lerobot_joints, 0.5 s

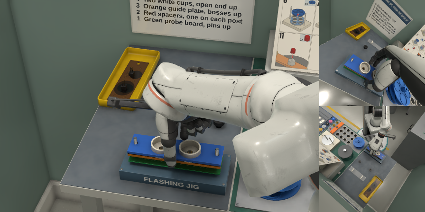R joints 12 -8 128 -52 45 58, 513 -172 80, 1 1 -100, 57 -82 0, 68, tips 21 22 176, 34 111 178, 9 111 178, -14 57 94, -30 55 84. Torso joints 366. Base. Camera -105 412 892, 58 -51 -63, -68 -74 -3
{"j1.pos": 12.2, "j2.pos": -8.4, "j3.pos": 127.7, "j4.pos": -51.7, "j5.pos": 44.9, "j6.pos": 58.3, "grip.pos": 50, "thumb_x.pos": 21.3, "thumb_y.pos": 21.9, "thumb_z.pos": 176.2, "index_x.pos": 33.8, "index_y.pos": 111.2, "index_z.pos": 178.4, "middle_x.pos": 9.3, "middle_y.pos": 111.2, "middle_z.pos": 178.0, "ring_x.pos": -14.1, "ring_y.pos": 57.3, "ring_z.pos": 93.8, "little_x.pos": -30.3, "little_y.pos": 55.2, "little_z.pos": 84.5, "t1.pos": 365.6, "forward.pos": 0.0, "left.pos": 0.0, "turn_left.pos": 0.0}

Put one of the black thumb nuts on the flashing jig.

{"j1.pos": 12.8, "j2.pos": -9.7, "j3.pos": 122.2, "j4.pos": -48.6, "j5.pos": 50.7, "j6.pos": 49.9, "grip.pos": 40, "thumb_x.pos": 21.3, "thumb_y.pos": 29.9, "thumb_z.pos": 177.2, "index_x.pos": 33.8, "index_y.pos": 102.3, "index_z.pos": 178.4, "middle_x.pos": 9.3, "middle_y.pos": 102.2, "middle_z.pos": 178.0, "ring_x.pos": -14.1, "ring_y.pos": 57.3, "ring_z.pos": 93.8, "little_x.pos": -29.8, "little_y.pos": 55.0, "little_z.pos": 84.5, "t1.pos": 365.6, "forward.pos": 0.2, "left.pos": 0.0, "turn_left.pos": 0.0}
